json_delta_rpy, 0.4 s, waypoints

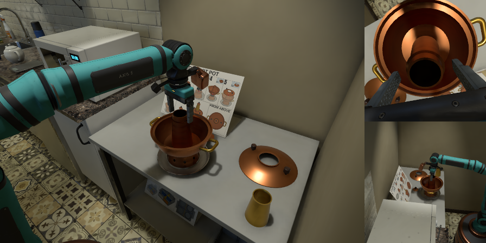R 700 0 232, 0 -1 -100, -1 100 -1, 96. Base. Camera 295 -512 666, 51 63 -58, 76 -65 -5

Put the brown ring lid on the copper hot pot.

{"arm": {"position": {"x": 31.7, "y": -26.2, "z": 42.3}, "rotation": {"roll": 0.0, "pitch": 0.0, "yaw": -1.1}, "grip": 0.51}}
